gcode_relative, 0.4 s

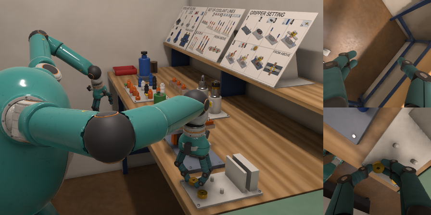R 474 -342 928, 0 0 -100, 65 -76 0, 17, tips 0 -17 145, 12 17 147, -12 18 146. L 325 532 856, 18 30 -94, 74 58 33, 94, tips 0 56 146, 12 -54 147, -12 -55 147. Base. Camera 178 -997 1417, 28 89 -35, 95 -30 -1

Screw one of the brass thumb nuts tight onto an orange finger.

T1 G91 G1 X5.6 Y9.5 Z51.0 A0.0 B0.0 C6.2 S2.6
T2 G91 G1 X0.0 Y0.0 Z0.0 A0.0 B0.0 C0.0 S94.2
